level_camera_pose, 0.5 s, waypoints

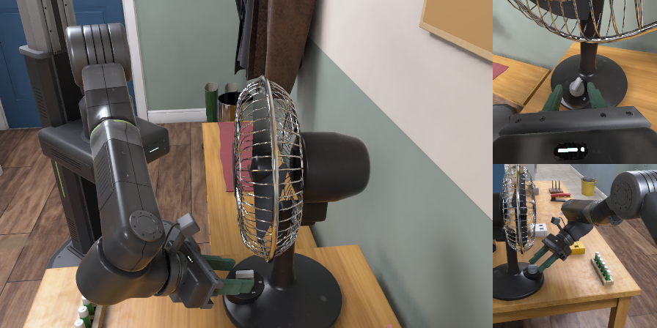R -16 524 531, 74 50 46, 53 0 -85, 48. Camera 585, 0 50 87, 100 0 0
R496631383574550546553500415048

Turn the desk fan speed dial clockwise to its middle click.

R500634386574550546553500415048
